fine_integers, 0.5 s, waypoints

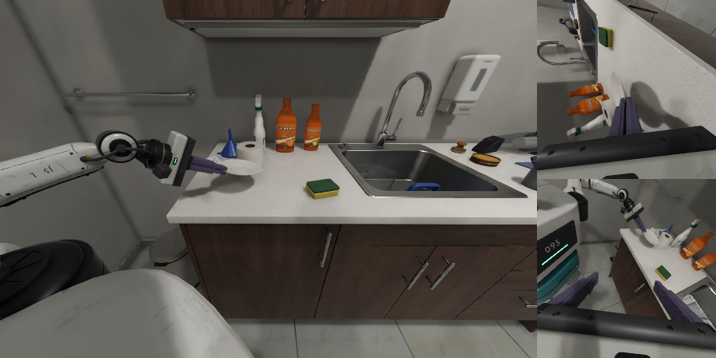R 374 -38 268, -5 76 -65, 95 24 21, 128. L 380 523 95, 85 -3 -52, -52 1 -85, 2. Camera 133 64 360, 60 61 -52, 71 -70 0
37428,-3754,26841,-14215,-20063,-8797,12800,37984,52282,9454,-15814,16245,-9161,195

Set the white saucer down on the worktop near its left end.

37425,-3761,26816,-14227,-20070,-8802,12800,34150,55470,3599,-15791,16211,-9139,23
